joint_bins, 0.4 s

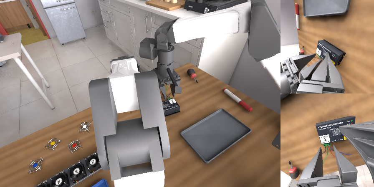R joints 24 45 61 74 92 45, 441 -105 38, 2 -3 -100, 36 93 -2, 36. L joints 30 50 62 55 50 19, 411 -43 43, -17 -65 -74, 21 71 -67, 0. Camera 151 237 470, 60 -41 -68, -62 -78 -8

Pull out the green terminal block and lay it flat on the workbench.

128 128 131 125 128 129 122 128 128 128 128 128 129 0
